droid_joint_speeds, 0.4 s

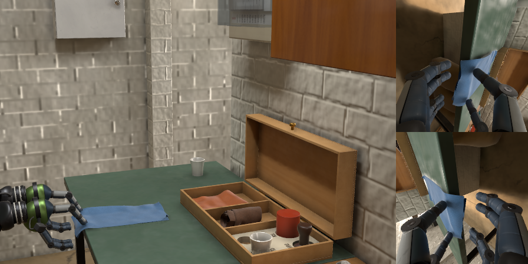R joints -63 2 41 -114 -74 -37, 416 15 -11, 81 4 -59, -59 0 -81, 54, tips 0 -38 146, 12 34 147, -12 34 147. L joints -42 -14 60 -131 -61 -32, 421 107 -1, 81 -3 -59, 59 0 81, 41, tips 0 30 146, 12 -28 147, -12 -28 147. Torso joints 772. Base. Camera 264 -1365 586, 34 91 -23, 94 -35 0

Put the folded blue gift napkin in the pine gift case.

[0.04, -0.02, 0.05, -0.02, 0.04, -0.03, 0.55, 0.000, 0.012, 0.001, 0.000, 0.000, 0.000, 0.000, 0.000, 0.000, 0.06, 0.02, 0.00, -0.05, 0.04, 0.02, 0.66, 0.000, 0.000, -0.002, 0.000, 0.000, 0.000, 0.000, 0.000, 0.000, 0.000, 0.000, 0.000, 0.000]
